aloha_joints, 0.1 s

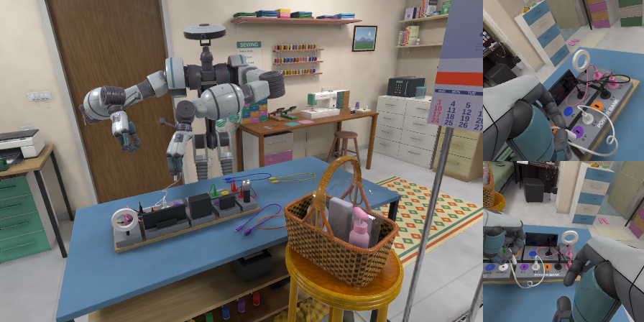R joints 47 69 -23 117 67 -71 50, 644 -364 242, -4 33 -94, 98 -15 -10, 8, tips 24 38 134, 26 79 135, 9 54 93. L joints 105 11 -99 87 55 -64 77, 757 -202 158, -5 -7 -100, -98 19 4, 0, tips 24 -49 133, 27 -69 136, 9 -55 83. Torso joints 518. Base. Camera 1792 -115 576, -92 16 -35, 19 98 -4
[1.826, 0.194, -1.732, 1.512, 0.954, -1.124, 1.342, 0.00, 0.024, -0.049, 0.133, 0.027, -0.069, 0.136, 0.009, -0.055, 0.083, 0.822, 1.198, -0.394, 2.038, 1.162, -1.246, 0.878, 0.07, 0.024, 0.038, 0.134, 0.026, 0.079, 0.135, 0.009, 0.054, 0.093, 0.518, 0.000, 0.000, 0.000]

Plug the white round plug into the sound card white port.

[1.837, 0.211, -1.802, 1.514, 0.878, -1.167, 1.326, 0.00, 0.024, -0.052, 0.132, 0.027, -0.066, 0.134, 0.009, -0.054, 0.084, 0.943, 1.145, -0.488, 2.107, 1.027, -1.390, 0.809, 0.07, 0.024, 0.038, 0.134, 0.026, 0.079, 0.135, 0.009, 0.054, 0.092, 0.519, 0.000, 0.000, 0.000]
